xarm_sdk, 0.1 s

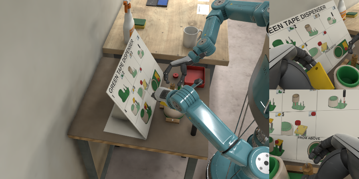R 493 -132 81, 26 66 -71, 93 -37 0, 37, tips 15 21 124, 24 73 126, 6 73 125. L 538 79 188, -29 -36 -89, -82 57 3, 63, tips 15 -6 124, 21 -84 125, 4 -85 125. Base. Camera 653 776 989, 2 -69 -72, -100 0 -3
right.set_servo_cartesian([492.8, -132.1, 80.9, 180.0, -45.1, 68.5])
right.set_gripper_position(331)
right.move_thumb(15.3, 20.6, 124.4)
right.move_index(24.1, 73.1, 125.5)
right.move_middle(6.4, 72.9, 124.8)
left.set_servo_cartesian([537.6, 78.7, 187.8, 177.9, -27.3, -123.7])
left.set_gripper_position(558)
left.move_thumb(15.4, -6.4, 124.4)
left.move_index(21.4, -84.2, 125.1)
left.move_middle(3.9, -84.6, 125.2)
base.move(0.0, 0.0, 0.0)

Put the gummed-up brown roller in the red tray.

right.set_servo_cartesian([494.8, -127.0, 70.5, 179.9, -44.9, 68.5])
right.set_gripper_position(334)
right.move_thumb(14.7, 20.9, 124.4)
right.move_index(24.0, 73.3, 125.5)
left.set_servo_cartesian([550.0, 118.2, 197.2, 179.1, -32.8, -129.0])
left.set_gripper_position(427)
left.move_thumb(16.3, -22.7, 123.4)
left.move_index(21.2, -73.6, 124.4)
left.move_middle(4.0, -78.0, 124.4)
